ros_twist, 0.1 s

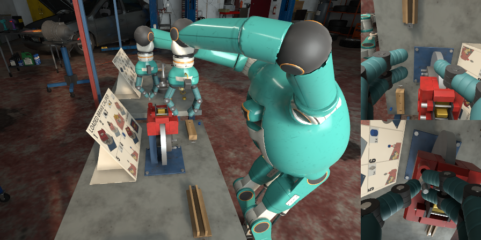R 582 -85 318, 1 0 -100, -96 -29 -1, 0, tips 0 -8 145, 12 9 146, -12 8 146. L 460 169 363, 1 0 -100, 100 1 1, 30, tips 0 24 145, 12 -23 147, -12 -23 147. Base. Camera 525 795 686, -8 -87 -49, -100 9 -1

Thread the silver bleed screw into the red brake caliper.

right_twist: {linear: {x: -0.004, y: 0.000, z: -0.015}, angular: {x: 0.00, y: 0.00, z: 0.00}}
right_gripper: {position: 0.000}
right_thumb: {thumb_x: 0.000, thumb_y: 0.000, thumb_z: 0.000}
right_index: {index_x: 0.000, index_y: 0.000, index_z: 0.000}
right_middle: {middle_x: 0.000, middle_y: 0.000, middle_z: 0.000}
left_twist: {linear: {x: 0.000, y: 0.000, z: 0.000}, angular: {x: 0.00, y: 0.00, z: 0.00}}
left_gripper: {position: 0.030}
left_thumb: {thumb_x: 0.000, thumb_y: 0.000, thumb_z: 0.000}
left_index: {index_x: 0.000, index_y: 0.000, index_z: 0.000}
left_middle: {middle_x: 0.000, middle_y: 0.000, middle_z: 0.000}
cmd_vel: {linear: {x: 0.000, y: 0.000}, angular: {z: 0.00}}
